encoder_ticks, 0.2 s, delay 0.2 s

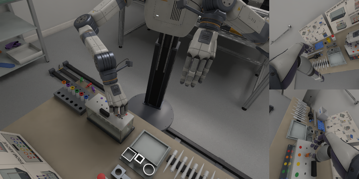R joints 63 25 -67 79 66 -57 -7, 636 -36 966, 3 -1 -100, 59 81 1, 18, tips 14 29 126, 24 62 125, 6 62 125, -10 41 66, -21 39 59. L joints 87 43 -61 109 63 -98 57, 565 175 1222, 0 0 -100, -100 0 0, 96, tips 15 12 123, 21 -106 124, 4 -106 125, -13 -107 122, -28 -104 102. Torso joints 780. Camera 1085 157 1593, -68 -20 -71, -37 92 9
2760,2335,1284,2952,2802,1398,1966,18,14,29,126,24,62,125,6,62,125,-10,41,66,-21,39,59,3032,2541,1354,3291,2762,936,2693,96,15,12,123,21,-106,124,4,-106,125,-13,-107,122,-28,-104,102,780

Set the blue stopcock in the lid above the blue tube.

2762,2334,1286,2952,2803,1395,1967,18,15,30,125,24,62,125,6,62,125,-10,41,66,-21,39,59,3032,2541,1354,3290,2762,937,2692,96,15,12,123,21,-106,124,4,-106,125,-13,-107,122,-28,-104,102,781
